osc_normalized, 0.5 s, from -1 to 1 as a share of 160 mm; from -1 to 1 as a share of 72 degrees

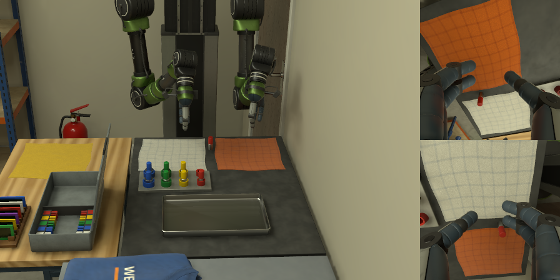R 390 -30 949, -4 -1 -100, -100 -2 4, 33, tips 0 -26 145, 12 25 147, -12 25 147. L 443 225 984, 0 0 -100, 93 -38 0, 40, tips 0 29 146, 12 -28 147, -12 -28 147. Base. Camera 2279 -64 1868, -88 6 -46, 6 100 2

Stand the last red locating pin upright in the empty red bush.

[-0.116, 0.492, -0.233, -0.004, 0.009, 0.108, 0.48, 0.000, -0.018, 0.009, 0.000, 0.017, 0.002, 0.000, 0.017, 0.002, 0.000, 0.002, 0.000, 0.000, 0.000, 0.000, 0.37, 0.000, 0.000, 0.000, 0.000, 0.000, 0.000, 0.000, 0.000, 0.000, 0.000, 0.000, 0.000]
